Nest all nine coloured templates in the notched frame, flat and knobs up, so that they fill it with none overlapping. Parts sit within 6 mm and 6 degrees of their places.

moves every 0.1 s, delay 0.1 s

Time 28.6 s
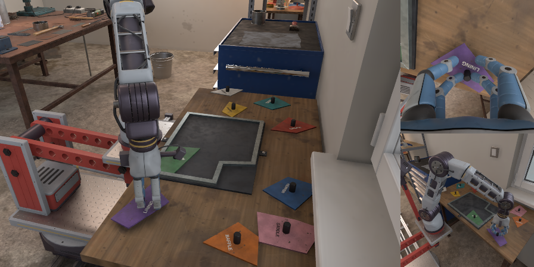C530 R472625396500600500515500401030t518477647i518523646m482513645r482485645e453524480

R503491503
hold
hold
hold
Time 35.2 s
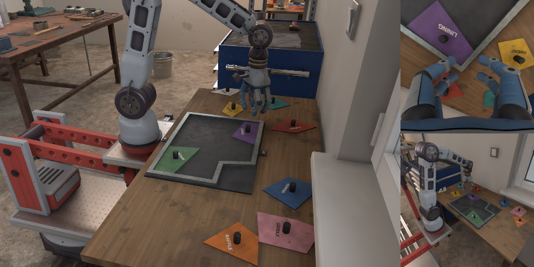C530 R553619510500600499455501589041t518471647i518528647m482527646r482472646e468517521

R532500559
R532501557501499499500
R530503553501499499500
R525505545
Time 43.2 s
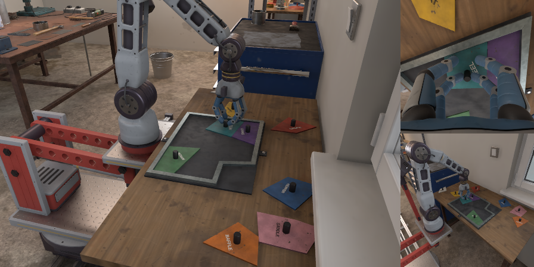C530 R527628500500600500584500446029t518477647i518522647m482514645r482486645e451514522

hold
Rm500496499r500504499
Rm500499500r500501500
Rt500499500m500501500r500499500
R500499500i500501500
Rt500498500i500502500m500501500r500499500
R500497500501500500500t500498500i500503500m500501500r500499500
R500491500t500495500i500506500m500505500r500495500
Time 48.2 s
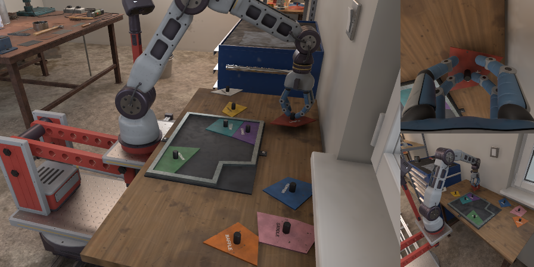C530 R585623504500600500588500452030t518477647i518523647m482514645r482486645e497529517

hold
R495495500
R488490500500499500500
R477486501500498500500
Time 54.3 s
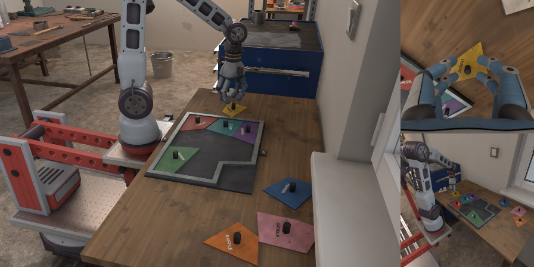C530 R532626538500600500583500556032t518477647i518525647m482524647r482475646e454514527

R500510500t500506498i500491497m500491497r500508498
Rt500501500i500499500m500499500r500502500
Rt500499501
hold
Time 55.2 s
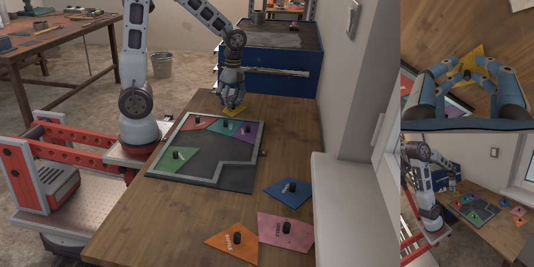C530 R532630538500600500583500556030t518477647i518523647m482514645r482485645e455514527

Rr500507498
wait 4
R500493500
R500486500500500499500
R500482498
R499485495
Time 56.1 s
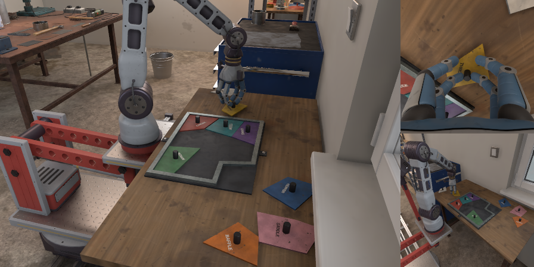C530 R532626538501600500583499556030t518477647i518523647m482514645r482485645e452514526

R499490496
hold
hold
hold
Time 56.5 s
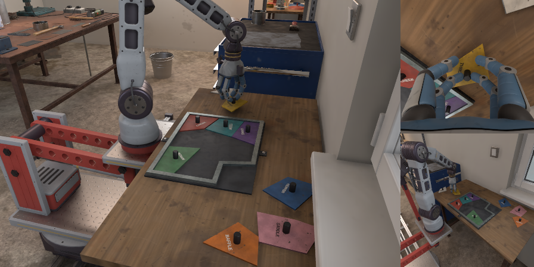C530 R532623537501600500583499556030t518477647i518523647m482514645r482485645e450514526

R498495494
R496490487499500501500
R493488476499504500500
R490489466500508500500
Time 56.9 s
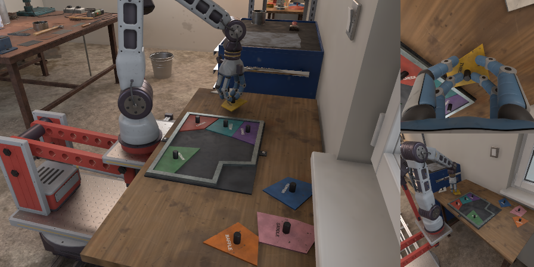C530 R531620533500600500583500556030t518477647i518523647m482514645r482485645e447514525

R486492453500514500500
R483497444500519500500
R481499437499522500500
R481499433499524500500
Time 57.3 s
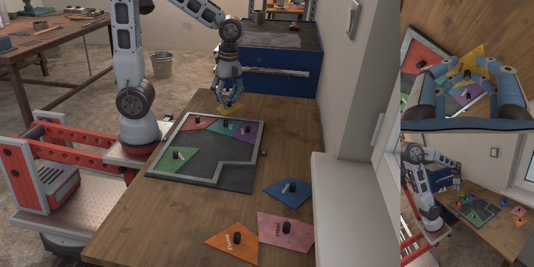C530 R525618513501600501593499536030t518477647i518523647m482514645r482485645e440514525

R481499431499524501500
R481500431499524501500
R481500431499524501500
R482500431499524500500
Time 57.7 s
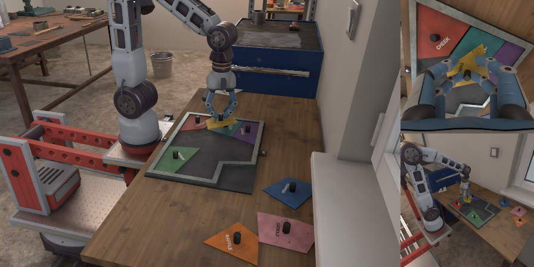C530 R517618485500600501600500503030t518477647i518523647m482513645r482485645e443514524

R482500430498524500500
R482500431498524501500
R482500434499522501500
R484501439499520501500
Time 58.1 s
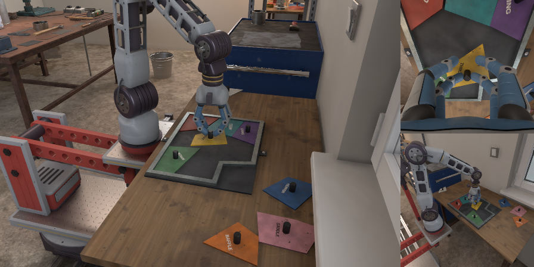C530 R510617456500600501595500469030t518477647i518523647m482513645r482485645e451514515

R486506449499517501500
R490512462499513500500
R495515478499508500500
R498515491
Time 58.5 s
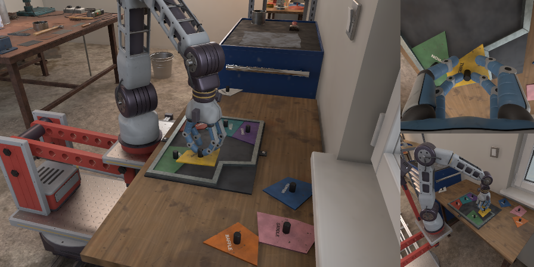C530 R504620437501600501586500449030t518477647i518523647m482513645r482485645e456516505

R500510498
hold
R500500500499500500500
hold
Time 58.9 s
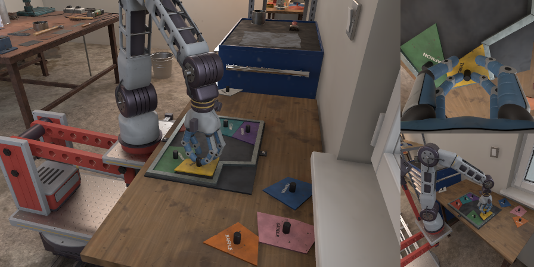C530 R504624436500600500585500448030t518477647i518523647m482513645r482485645e457517504

R500500500
R499502500
R498505500
R499508500
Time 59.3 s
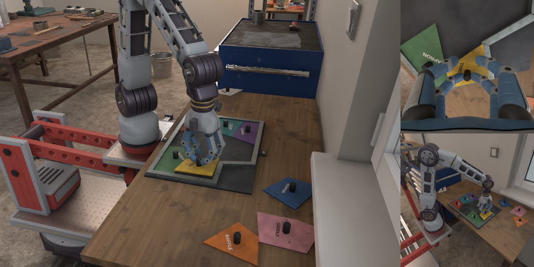C530 R504625436500600500585500448030t518477647i518523647m482513645r482485645e457517504

R500509500
R500508501
R499505500
R500502499
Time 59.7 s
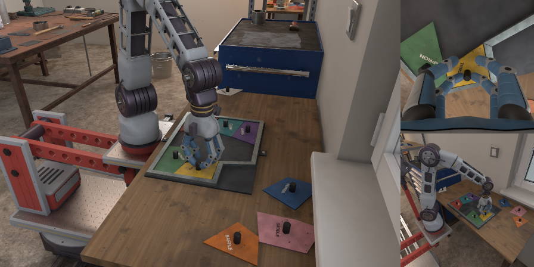C530 R504628436500600500585500448030t518477647i518523647m482513645r482485645e457517503

R500501498
hold
R500500499
hold
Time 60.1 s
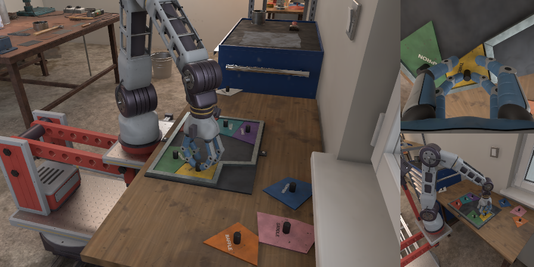C530 R504628436500600500585500448030t518477647i518523647m482513645r482485645e458517502

hold
Rm500497499r500503499
Rm500500501r500501500
Rt500499500i500501500m500501500r500499500
R500499500
Rt500498500i500502500m500501499r500499500
R500497500t500498500i500502500m500501500r500499500
R500492500t500495500i500505500m500505500r500495500
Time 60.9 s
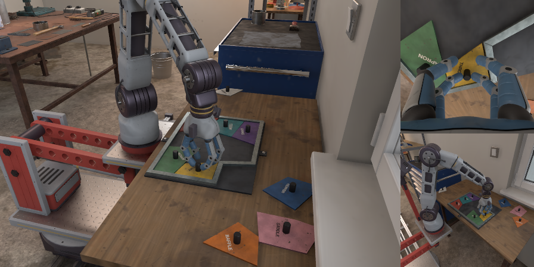C530 R504628435500600500585500448033t518475647i518524647m482515645r482483646e458517502

R501485499500499500500i500505500m500511501r500491501
R506480493500495500500t500498500i500503500m500511501r500491501
R514480483500489500500m500508501r500493501
R525487470501480500500
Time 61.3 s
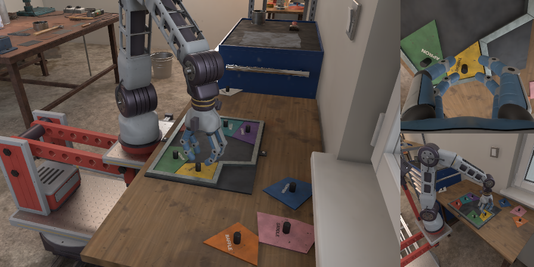C530 R506620432500600499589500454041t518472647i518528647m482526646r482474646e458517502

R534495459500472500500
R540500451500467500500
R541500449500465500500
R542501447500465500500
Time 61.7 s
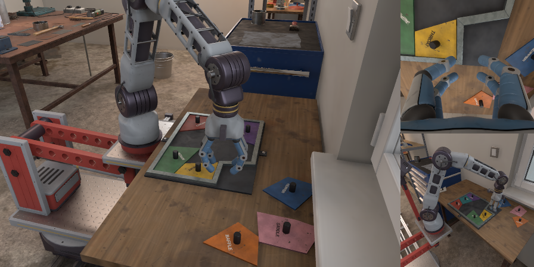C530 R522619413500600500600500497041t518472647i518528647m482527646r482473647e470525486

R541501447499466499500
R539502449499469499500
R536503453500473499500
R532505460500481500500
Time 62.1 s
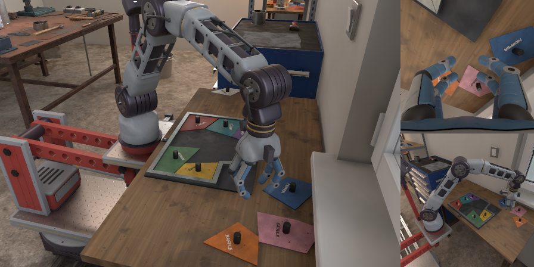C530 R538619393500600501591500541041t518472647i518528647m482527646r482473647e484541468

R526507468499488500500
R519507477499494499500
R512506485
R506503492
